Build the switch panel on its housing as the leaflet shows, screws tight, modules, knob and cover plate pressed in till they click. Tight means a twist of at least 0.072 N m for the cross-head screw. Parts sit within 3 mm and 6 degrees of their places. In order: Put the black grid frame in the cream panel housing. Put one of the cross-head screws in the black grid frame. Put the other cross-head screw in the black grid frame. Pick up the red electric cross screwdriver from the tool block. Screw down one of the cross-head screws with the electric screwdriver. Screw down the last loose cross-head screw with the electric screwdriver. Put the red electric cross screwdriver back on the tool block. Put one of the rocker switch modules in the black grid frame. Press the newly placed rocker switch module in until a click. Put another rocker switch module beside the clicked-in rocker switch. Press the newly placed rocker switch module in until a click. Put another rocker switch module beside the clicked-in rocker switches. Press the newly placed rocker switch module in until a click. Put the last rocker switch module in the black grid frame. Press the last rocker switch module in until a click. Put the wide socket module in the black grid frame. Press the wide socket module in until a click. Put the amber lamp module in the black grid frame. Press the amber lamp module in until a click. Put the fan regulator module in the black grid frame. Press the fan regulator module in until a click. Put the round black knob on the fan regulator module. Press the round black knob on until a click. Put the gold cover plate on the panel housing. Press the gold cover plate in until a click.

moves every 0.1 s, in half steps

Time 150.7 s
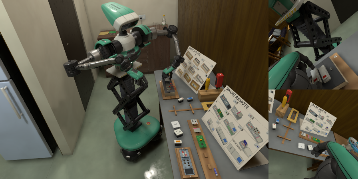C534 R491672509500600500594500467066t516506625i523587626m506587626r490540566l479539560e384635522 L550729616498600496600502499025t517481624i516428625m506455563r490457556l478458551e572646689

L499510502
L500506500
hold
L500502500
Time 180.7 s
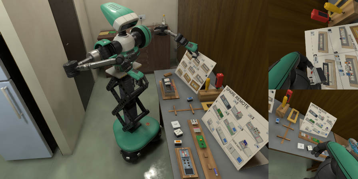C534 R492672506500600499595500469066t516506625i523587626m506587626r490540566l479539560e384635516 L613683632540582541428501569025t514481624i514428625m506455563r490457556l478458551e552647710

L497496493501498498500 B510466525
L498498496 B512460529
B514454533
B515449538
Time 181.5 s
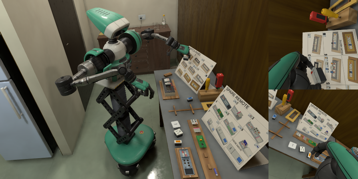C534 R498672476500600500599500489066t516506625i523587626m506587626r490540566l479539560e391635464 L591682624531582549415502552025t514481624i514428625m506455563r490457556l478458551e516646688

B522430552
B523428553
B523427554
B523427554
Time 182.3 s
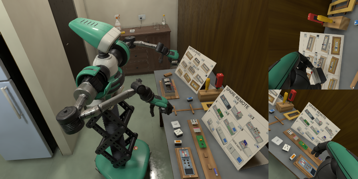C534 R520672436500600500598500519066t516506625i523587626m506587626r490540566l479539560e421635393 L564682604515582556403501524025t514481624i514428625m506455563r490457556l478458551e473646644

B521434548
B519438545
B518442542
B516448539
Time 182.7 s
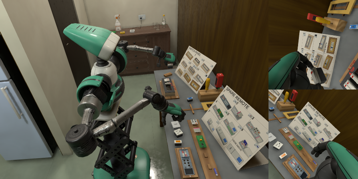C534 R532672420500600500595500532066t516506625i523587626m506587626r490540566l479539560e440635365 L554682594508581557401501511025t514481624i514428625m506455563r490457556l478458551e459646621

B514453535
B512458531
B511464526
B509471521
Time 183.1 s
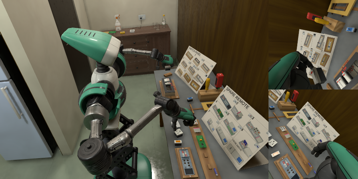C534 R542672411500600500592500540066t516506625i523587626m506587626r490540566l479539560e455635348 L548682586503581558400501502025t514481624i514428625m506455563r490457556l478458551e451646604

B506478516
B504485511
B502492506
hold
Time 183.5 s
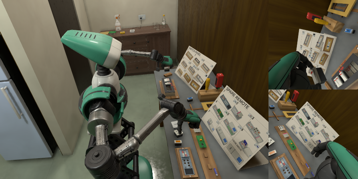C534 R547672408500600500590500543066t516506625i523587626m506587626r490540566l479539560e462635342 L547682583500581558400501499025t514481624i514428625m506455563r490457556l478458551e449646598

hold
hold
hold
hold
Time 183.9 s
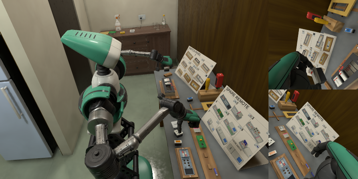C534 R546672409500600500590500544066t516506625i523587626m506587626r490540566l479539560e462635342 L546682583500582558400501499025t514481624i514428625m506455563r490457556l478458551e448646598

L499472490
L497450479
L493448446
L488466413
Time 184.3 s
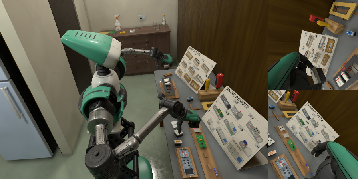C534 R546672409500600500590500543066t516506625i523587626m506587626r490540566l479539560e462635342 L546675578501582558400502499025t514481624i514428625m506455563r490457556l478458551e451642598

L485482387
L486494378e580382474
L485500376e592380454
L486502390e588404446
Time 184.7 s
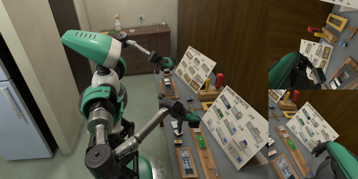C534 R546672408500600500590500543066t516506625i523587626m506587626r490540566l479539560e462635342 L543673554501581558400501499025t514481624i514428625m506455563r490457556l478458551e467619593

L494500461500498500500e534468479
L504500540e470534522
L510500598497498501500e423582549
L512498621e410608546
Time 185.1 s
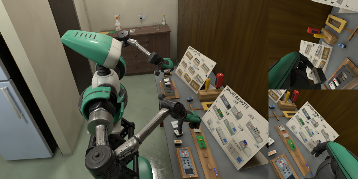C534 R547672408500600500590500544066t516506625i523587626m506587626r490540566l479539560e462635342 L543673556500581558400501498025t514481624i514428625m506455563r490457556l478458551e466621594

L515500624
L515502620
L515512615
L513528612
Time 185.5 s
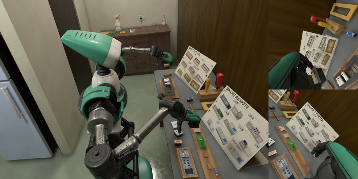C534 R546672408500600500590500543066t516506625i523587626m506587626r490540566l479539560e462635342 L546674581500582557400501498025t514481624i514428625m506455563r490457556l478458551e451644598

L510560593e460562492
L507592568e469540493
L504612535e477524495
L502620513e489510498
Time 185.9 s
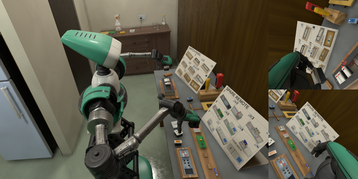C534 R546672409500600500590500543066t516506625i523587626m506587626r490540566l479539560e462635342 L548691596499582558400501497025t514481624i514428625m506455563r490457556l478458551e444653596

L500618500e502496501
L498612499e514484504
L499592497e525472506
L498570499e529464506
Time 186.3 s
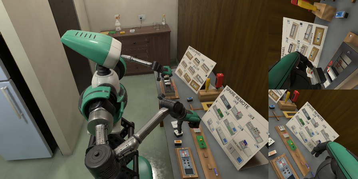C534 R546672408500600500590500543066t516506625i523587626m506587626r490540566l479539560e462635342 L548713596499581558400501497025t514481624i514428625m506455563r490457556l478458551e447650597

L500536500
L500512500
hold
hold
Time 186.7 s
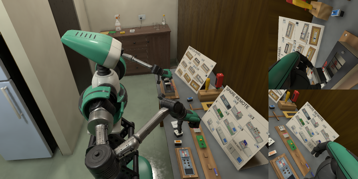C534 R546672408500600500590500544066t516506625i523587626m506587626r490540566l479539560e462635342 L548718596500581558400501498025t514481624i514428625m506455563r490457556l478458551e450647597

hold
B500499500
L500500500 B503492499
B508482498
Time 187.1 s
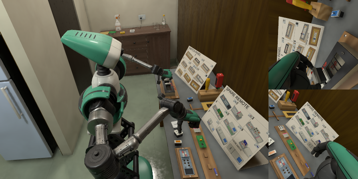C534 R547671407500600499590500543066t516506625i523587626m506587626r490540566l479539560e462635341 L548718595500582557400502498025t514481624i514428625m506455563r490457556l478458551e450647596

B511476497
B509481498
hold
hold
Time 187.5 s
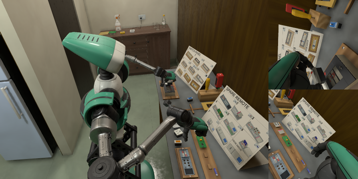C534 R551673397499600501590500543066t516506625i523587626m506587626r490540566l479539560e465635333 L553717585500581559400501498025t514481624i514428625m506455563r490457556l478458551e454647589

hold
hold
hold
hold
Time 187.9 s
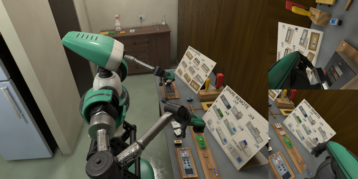C534 R550672400500600500590500543066t516506625i523587626m506587626r490540566l479539560e465635334 L552718588500582558400501498025t514481624i514428625m506455563r490457556l478458551e454647590

hold
hold
Lt504471492i505527492
hold
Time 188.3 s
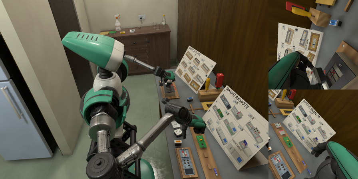C534 R550672400500600500590500543066t516506625i523587626m506587626r490540566l479539560e465635334 L552718588500582558400501498025t514481624i515428625m506455563r490457556l478458551e454647589

L500500500
L498510499
L496522502e507494500
L496528507e503504499
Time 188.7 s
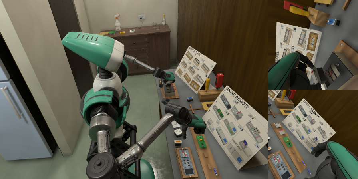C534 R550672399500600500590500543066t516506625i523587626m506587626r490540566l479539560e465635334 L552721588500581558400501498025t514481624i516427625m506455563r490457556l478458551e455646589

L497528505e497520498
Le495522497
L500506500
hold
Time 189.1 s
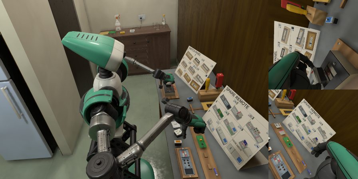C534 R550672400500600500590500543066t516506625i523587626m506587626r490540566l479539560e465635334 L551724588500582558400501498025t514481624i516427625m506455563r490457556l478458551e454649589

hold
L501502498497494498500
L503502495494490499500
L503504495
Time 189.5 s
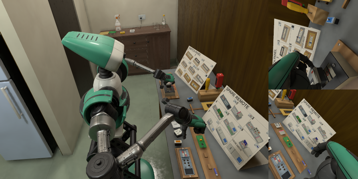C534 R550672400500600500590500543066t516506625i523587626m506587626r490540566l479539560e465635334 L552725587498583556400502494025t514481624i516427625m506455563r490457556l478458551e454653588

L501504498498498499500
L500510500t505471492
L500516500
L500518500
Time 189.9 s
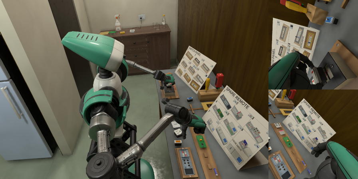C534 R550672400500600500590500543066t516506625i523587626m506587626r490540566l479539560e465635334 L552727587499583555400502494025t516481624i516428625m506455563r490457556l478458551e453656588

L500518500
L498518499
L498518499
L498522499
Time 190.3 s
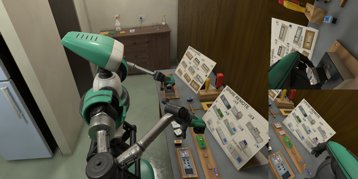C534 R549672400500600500590500543066t516506625i523587626m506587626r490540566l479539560e465635334 L552729587499583556400503494025t513481624i516427625m506455563r490457556l478458551e453660587

L497524501
L497524501
Lt505472492i504528491
hold
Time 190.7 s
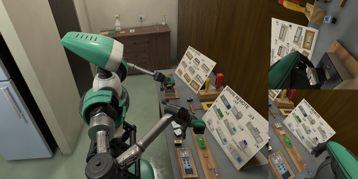C534 R549672399500600500590500543066t516506625i523587626m506587626r490540566l479539560e465635334 L552729587499583556400503494025t511481624i515428625m506455563r490457556l478458551e453661586

hold
L496500502
L497482501
L499476502
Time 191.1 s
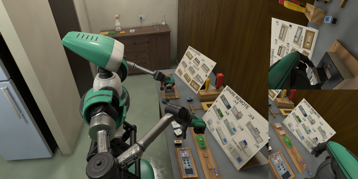C534 R550672400500600500590500543066t516506625i523587626m506587626r490540566l479539560e465635334 L552728587499583555400502494025t513481624i517428625m506455563r490457556l478458551e453658587

L502472501
L498482499
L498490499t503472493
hold
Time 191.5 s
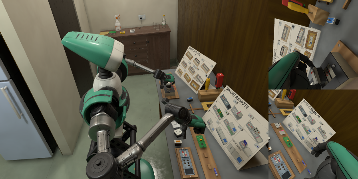C534 R550672400500600500590500543066t516506625i523587626m506587626r490540566l479539560e465635334 L552724587499583556400502494025t513481624i517428625m506455563r490457556l478458551e453654588

hold
hold
hold
L501502503506496499500
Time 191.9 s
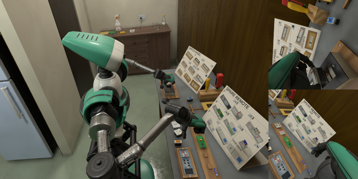C534 R550672400500600500590500543066t516506625i523587626m506587626r490540566l479539560e465635334 L552725588499583556400502494025t513481624i517428625m506455563r490457556l478458551e453654588

L501504503511496497500
L502504501
L503504499504498498500
L500510500
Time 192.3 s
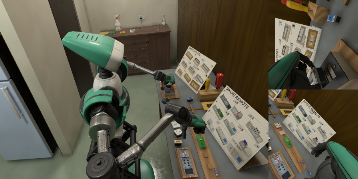C534 R550672400500600500590500543066t516506625i523587626m506587626r490540566l479539560e465635334 L552726588498580559400504491025t513481624i517428625m506455563r490457556l478458551e453659587

L498516499500500500500
L500518500
L500518500
L500518500
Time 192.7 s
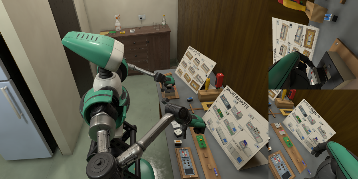C534 R550672400500600500590500543066t516506625i523587626m506587626r490540566l479539560e465635334 L552729588498580559400504492025t513481624i517428625m506455563r490457556l478458551e453662586

L500516500
L499520502
L501522503
hold
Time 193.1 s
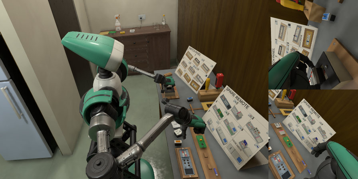C534 R550672400500600500590500543066t516506625i523587626m506587626r490540566l479539560e465635334 L552732588498580560400504492025t511481624i517428625m506455563r490457556l478458551e453665585

L499508502
hold
hold
L499506502
L499508502t504478495i501521494
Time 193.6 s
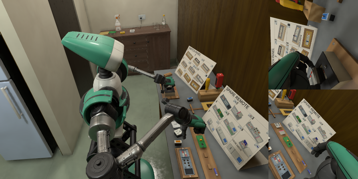C534 R550672400500600500590500543066t516506625i523587626m506587626r490540566l479539560e465635334 L552732588498580560400504492025t512481624i517428625m506455563r490457556l478458551e453665585

L499508502t501492499i500507499
Lt500501500i500499500
Li501499500
Lt501502500i501499500
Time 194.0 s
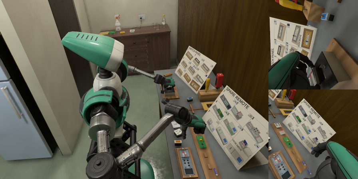C534 R550672400500600500590500543066t516506625i523587626m506587626r490540566l479539560e465635334 L552733588498580560400504492028t511483624i517426625m506455563r490457556l478458551e453666585

Lt501502500i501499500
Lt500504500i500496500
Lt500503500
Li500496500
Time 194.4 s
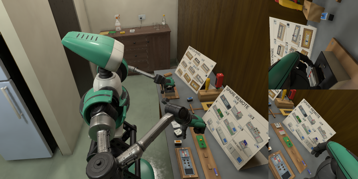C534 R550672400500600500590500543066t516506625i523587626m506587626r490540566l479539560e465635334 L552733588499580559400504492033t511487624i517423625m506455563r490457556l478458551e452666585

hold
L499498502i501498500
L493482503496506491500e496448518
L490466501493512484500t504496501i498501501m500502512r500503510l501503509e503390533
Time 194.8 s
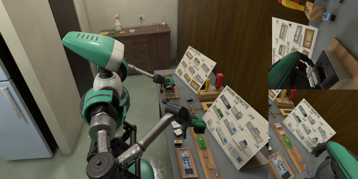C534 R550672400500600500590500543066t516506625i523587626m506587626r490540566l479539560e465635334 L551731588503581558401508494034t512487624i518421625m506455563r490457556l478458551e452662586

L492472495493510489500t503490501i497508501e513402525
L498488492t503488500i498511500r500501508e514454508
Lt501489500i500512500e503490502
L500500500500500500500t500496500
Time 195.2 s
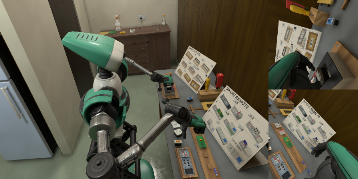C534 R550672400500600500590500543066t516506625i523587626m506587626r490540566l479539560e465635334 L551728587508582556401511497015t515474624i515433626m506457574r490460566l478461560e454649589

Lt500497500
L500500500t500500499i500503499
L500502500t501491498i501510497m500500498r500500499l501500498
Lt501486496i502516495m500500497r500500497l501500497
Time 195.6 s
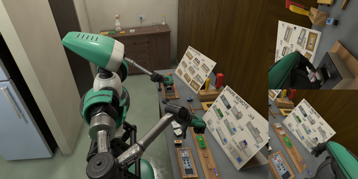C534 R550672400500600500590500543066t516506625i523587626m506587626r490540566l479539560e465635334 L551728587508582556401512497011t515473624i515436625m507457573r490460565l479461559e454650589

L497506501t502482495i503520493m500500497
L499510502t502481495i504521493m500500497r500500497l501500497
L499516502t502480494m500500497r500500497
L498522503i503521493m500500497l500500498
